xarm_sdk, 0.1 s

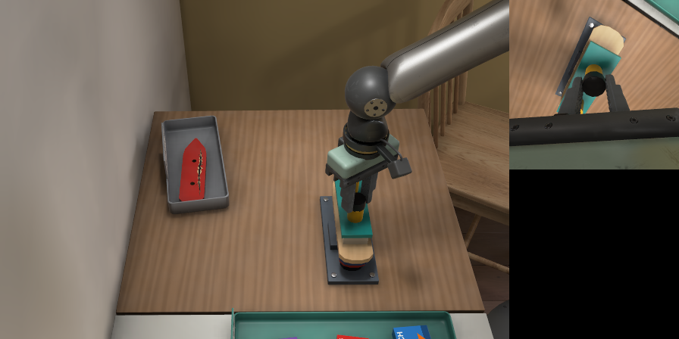R 590 86 151, 0 0 -100, 84 55 0, 30. Base. Camera 743 828 929, 2 -72 -69, -100 -1 -2
arm.set_servo_cartesian([589.9, 86.0, 151.0, 179.8, -0.1, 123.0])
arm.set_gripper_position(231)
base.move(0.0, 0.0, 0.0)

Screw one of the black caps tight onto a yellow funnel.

arm.set_servo_cartesian([590.0, 86.2, 151.1, 179.8, 0.0, 93.5])
arm.set_gripper_position(0)
base.move(-0.2, 0.0, 0.0)
